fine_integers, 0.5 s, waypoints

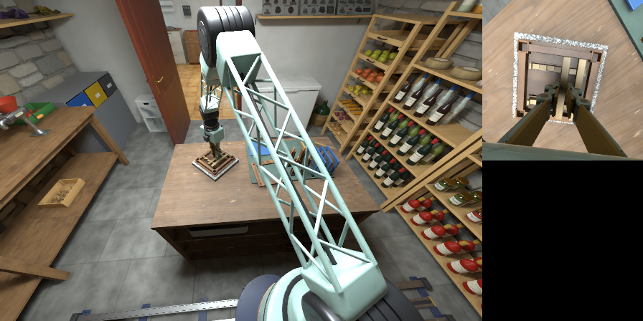R 848 310 924, 0 0 -100, -71 -71 0, 15. Base. Head -5 47. Camera 60 204 1707, 68 -6 -73, -8 -100 0
84836,31028,92442,28993,-12014,27,1459,0,0,0,-804,8157

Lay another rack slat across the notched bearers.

84836,31033,92441,28991,-12013,39,2959,0,11,0,-818,8156
